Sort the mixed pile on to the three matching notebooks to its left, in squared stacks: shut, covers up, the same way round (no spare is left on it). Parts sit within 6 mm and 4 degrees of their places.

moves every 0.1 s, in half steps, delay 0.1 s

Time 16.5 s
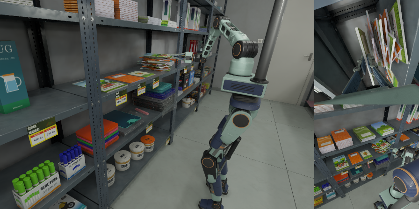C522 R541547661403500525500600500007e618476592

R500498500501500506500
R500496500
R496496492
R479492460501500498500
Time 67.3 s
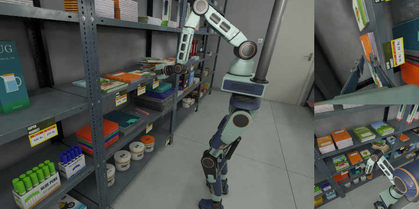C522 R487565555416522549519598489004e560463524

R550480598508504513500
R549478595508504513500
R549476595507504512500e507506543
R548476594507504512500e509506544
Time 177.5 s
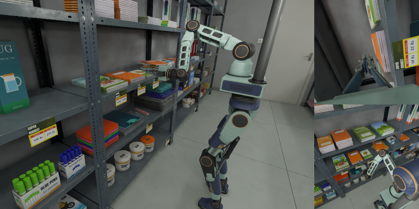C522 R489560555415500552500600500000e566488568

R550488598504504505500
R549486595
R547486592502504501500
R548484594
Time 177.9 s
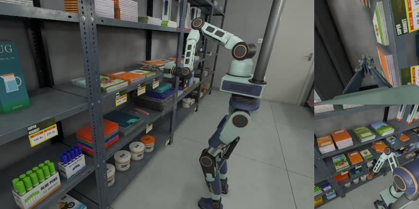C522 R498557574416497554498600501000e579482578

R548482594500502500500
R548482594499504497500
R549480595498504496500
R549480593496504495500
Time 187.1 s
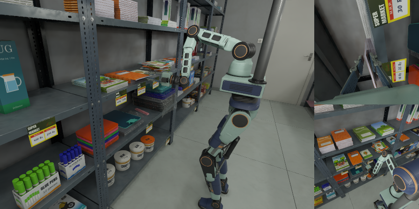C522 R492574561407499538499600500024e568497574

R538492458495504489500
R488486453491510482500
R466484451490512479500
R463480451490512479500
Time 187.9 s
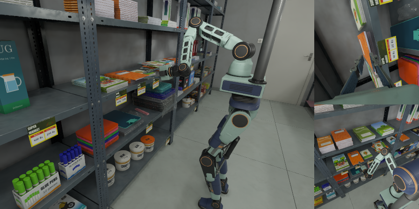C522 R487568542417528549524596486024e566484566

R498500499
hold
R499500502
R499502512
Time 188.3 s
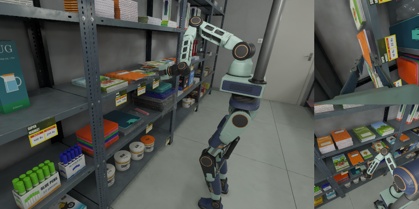C522 R487568542417528548524596486024e566484566

R494502520
R479500524
R464498524
R456500526
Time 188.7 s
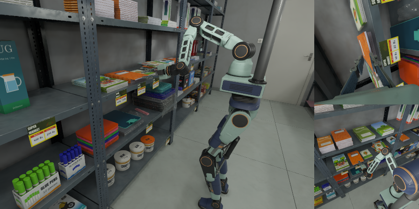C522 R483568547417527548523596486024e567484567

R460500524
R477500513
hold
hold
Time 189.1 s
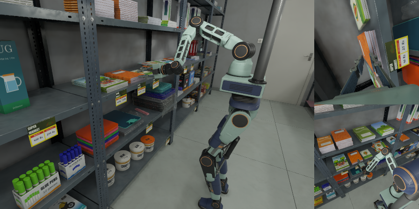C522 R477569550417528548524596486024e567484567

R500500500
hold
R518494505503500502500
R547482512506500506500
R563478535507502512476
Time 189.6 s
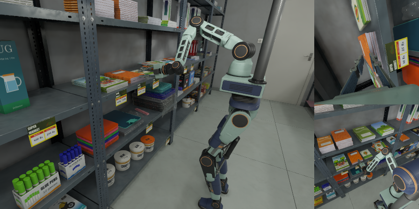C522 R482567552416525549522597488024e569482568

R557486567509504518500
R549494588513504521500e529520543
R549496593514504522500
R550494594514504522500
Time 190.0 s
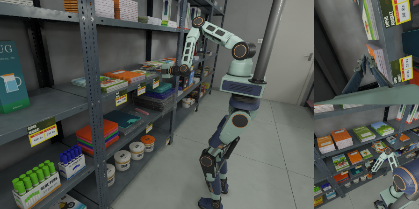C522 R494564569415508552507600496000e575485577

R549492593513504521500
R549490593511504517500
R547490592508504513500
R549486593508504510500
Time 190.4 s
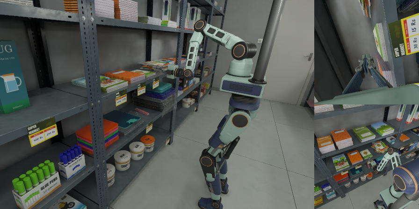C522 R505562589416493554494600504000e584487584

R548484590506504506500
R548480587501504503500
R548476590
R548474590498504496500
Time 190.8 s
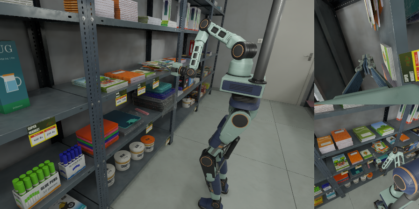C522 R515558608417490555491599505000e596481589

R548474590496504492500
R546470586493504488500
R548468587492504487500
R547468584490504486500
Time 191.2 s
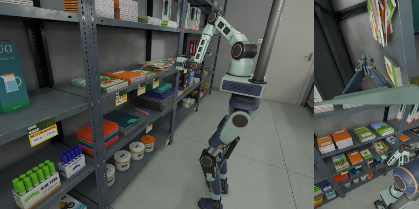C522 R525551628418498558498600501000e609468587

R549468585490504486500e545438465
R547466584490502486500e538446465
R546466586490502486500
R538474569493504488500
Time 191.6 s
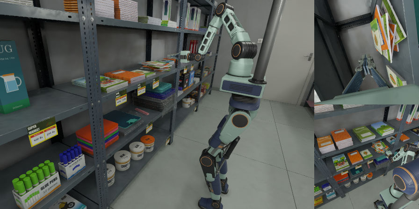C522 R536544647420511559509599493000e618456580

R518490531
hold
R498500499
hold
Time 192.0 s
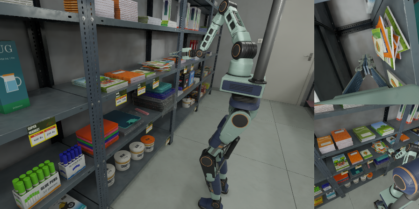C522 R538542651421514559511599492000e620454578

R485506512497496498500
R455520535494490491500
R436530553492486487500
R431530557492484487500
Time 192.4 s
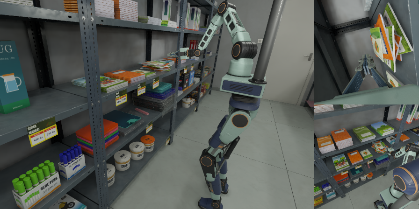C522 R530546658418520553517598489000e618459582

R432528558492484487500
R435528558493486486500
R433530557493486486500
R433528557493486486500
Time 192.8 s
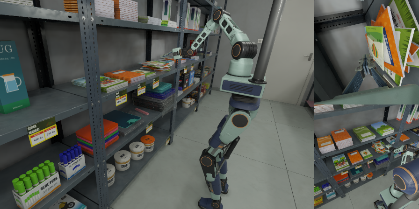C522 R514553670414531541528595486000e613471590

R436530560494486487500e447576525
R438530560496486488500
R447534544498490489500
R466542526499496494500
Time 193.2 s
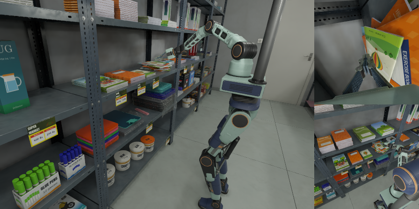C522 R501560682414542530539591486000e601488594

R494534501
R523518477500500500500
R541506460
R545508453
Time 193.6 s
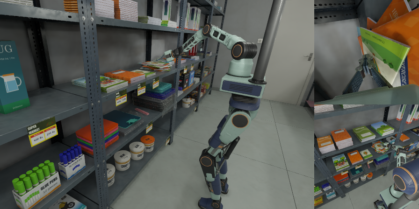C522 R504564678414541530539591487000e603487594

R544508455
R544508455
R545508453e538462494
R545508451e537462491
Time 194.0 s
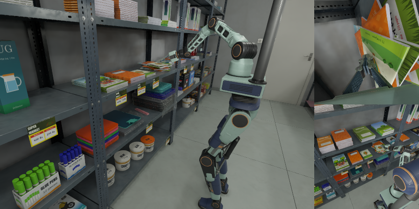C522 R514564669414541531539591487000e612477593

R545510453498498496500e531466489
R543510454
R536510464
hold
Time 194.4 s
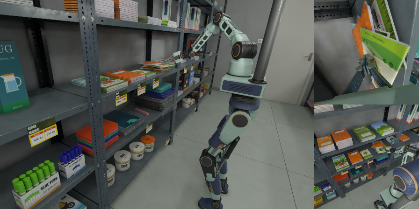C522 R522564660414541531539591486000e618470590

R506510494
hold
hold
R501484498
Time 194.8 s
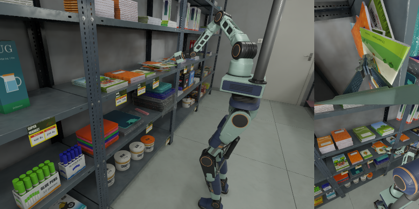C522 R523564660414541530539591486000e618470590

R508464498500496500524
R537464503503488509500
R574486508505482518500
R591500515506478521500
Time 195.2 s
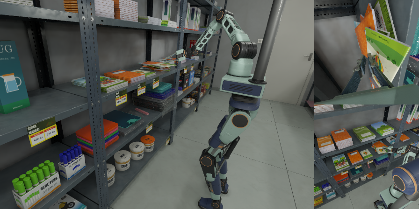C522 R531558661410536524534593491023e624469591

R589500511504476522500
R588500508503474524500
R590502509503476524500
R584510511502478526500
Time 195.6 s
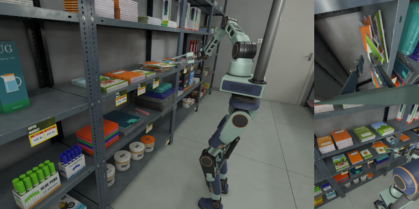C522 R551558663402519508519598498024e636481598

R571522509501482524500
R540544505501488524500
R508558503500496522500
R476540501500500514500
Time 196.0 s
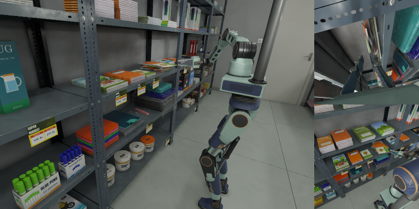C522 R560566664400502499502600500024e642502604

R457512500
R448500499e482506502
R450500500500502500476
R473500501
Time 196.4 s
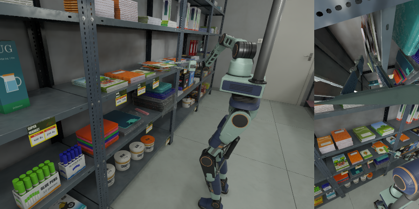C522 R550568664400499499499600500023e637506604

R491500499
R500498500
R500494500
R500476500
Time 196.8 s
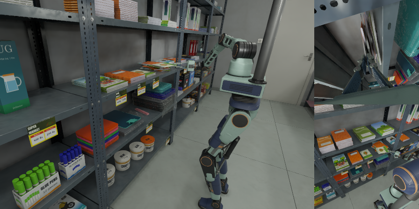C522 R549568664400500499500600500005e637505604

R500460500501498503500
R501470498
hold
hold
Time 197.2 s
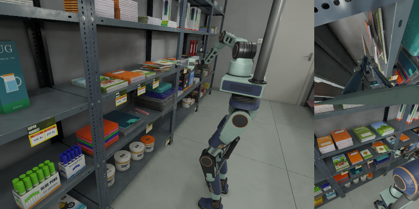C522 R549562664400499499499600500005e637501604

hold
hold
R500500500499500502500
R491496484499508502500
R476488457500520500500
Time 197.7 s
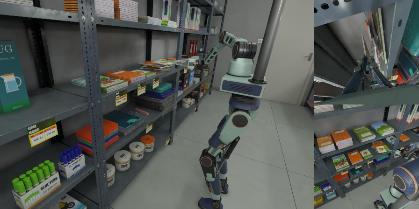C522 R548562663400498501498600500005e638500603

R465480433499528497500
R461478421498530496500
R457480416498530496500
R456482415498528496500
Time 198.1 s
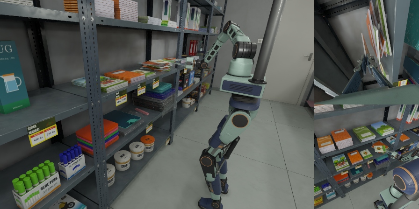C522 R540557647404501527501600499005e640481597

R454484414499528497500
R456486415498530499500
R458488419497532501500
R456494418499532502500
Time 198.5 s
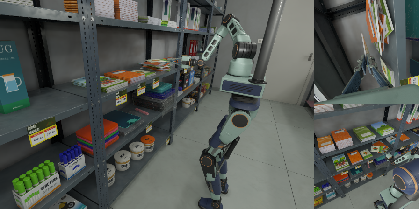C522 R530554629414504550503600497005e632473594

R457500421501534503500
R457506423501534503500
R458514422502534504500
R458522422503534507500
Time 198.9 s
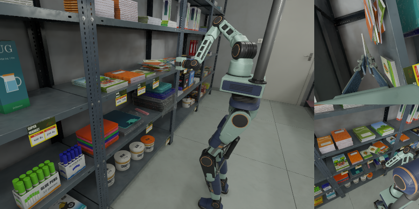C522 R522555611430504571503600497005e611482595

R462526427503534507500
R468522440504528505500
R475520455503520502500e406550461
R478522457502516501500e385490421
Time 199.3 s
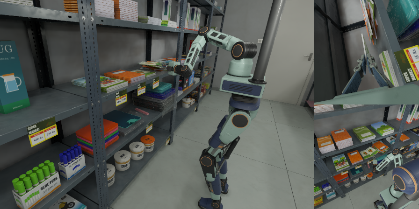C522 R515561597447500585500600500005e587499591

R474522452501518503500e362454375
R467524437501528503500e362470350
R464532428499534502500e383504355
R463540425497532501500e409530370
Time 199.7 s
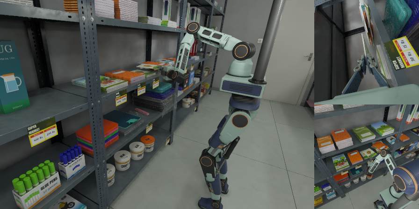C522 R508566584464498593499600502005e559494561

R471544440497526501500e437536396
R486544467e461532428
R495540489500504500519e478522457
R498522499
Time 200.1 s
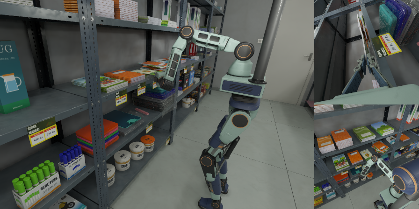C522 R505576576477498597500600502007e549501544

hold
R500500500497500501500
R503500488e498492489
R513502448498500499500e488482446
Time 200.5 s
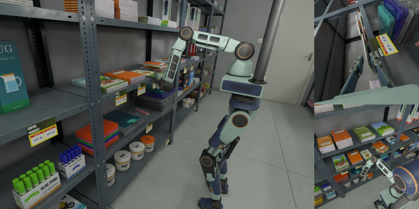C522 R505576574477499597499600501024e548501542

R518502426496496499500e486470423
R517496456492484497500e499450447
R516492506491474496500e514434483
R514492529491470496500e519434496
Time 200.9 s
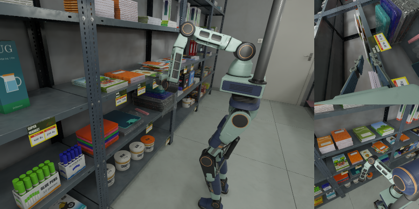C522 R509575568463504593502600496024e548492532

R512494525491468496500e521438497
R512494522491470496500
R512492525492472494500
R514492526490470493500
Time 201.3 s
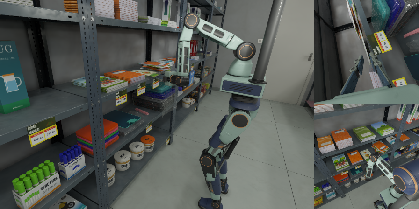C522 R511574573445511583506599491024e553480534

R513492523492468494500
R514492526493470493500
R512492525493470493500
R512492525493470493500
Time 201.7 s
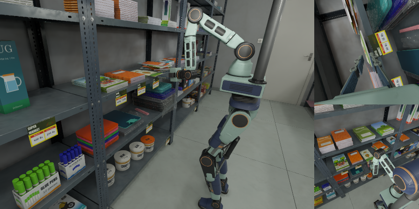C522 R514572578428519566514598487024e560471541

R515492524494468491500
R515492524496468492500
R513494521496472492500
R507498512
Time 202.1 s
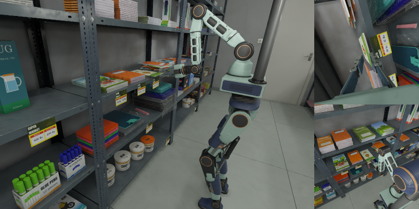C522 R517571583416527548523596486024e569464549

hold
R498500499500498500500
hold
hold
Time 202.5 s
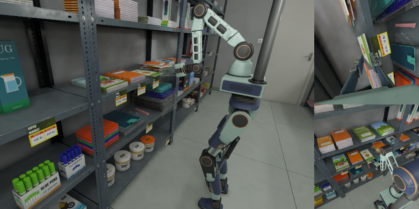C522 R517571584415527545524596487024e570464550

R490500501500496500500
R481498504500492500500
R472498510
R464500514
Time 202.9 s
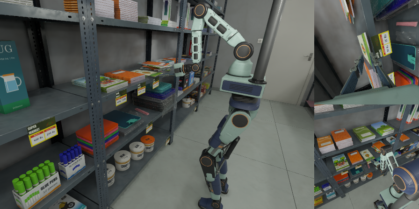C522 R513571585414527543524596488024e570463551

R460500517500502500500e493500488
R459500518500504500500
R460498517
R462498518501504498500
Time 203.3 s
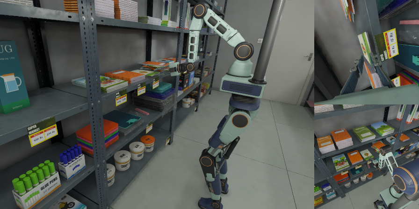C522 R504571589414527544524596487024e569464549

R462500518
R463500516500502500500
R479500510
R493498503
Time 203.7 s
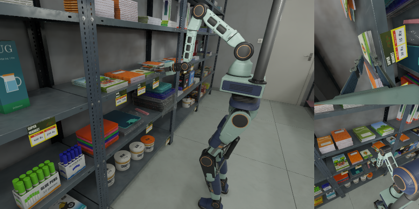C522 R497571592415527546524596487024e568465549

hold
hold
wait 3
R502500501
hold
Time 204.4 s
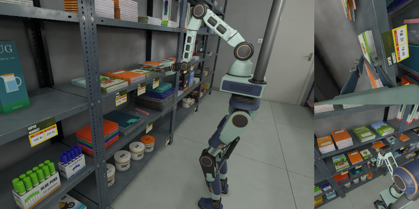C522 R497571592415527546524596487024e568464549

hold
hold
R531482508501502503500
R562466519503504507476
R566464549506504509500
